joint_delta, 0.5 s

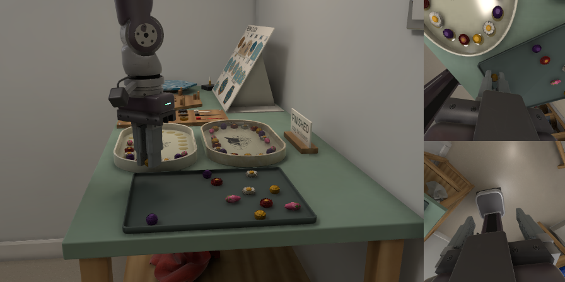R joints -17 14 15 127 0 24 17, 334 -106 234, 0 0 -100, 0 -100 0, 94. L joints 48 26 60 85 1 8 39, 269 416 50, 1 1 -100, 100 -6 1, 15. Torso joints 813. Base. Camera 708 -193 304, -43 86 -28, 89 45 -1

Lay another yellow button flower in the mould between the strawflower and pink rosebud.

L687517474481493529485499 B500500500
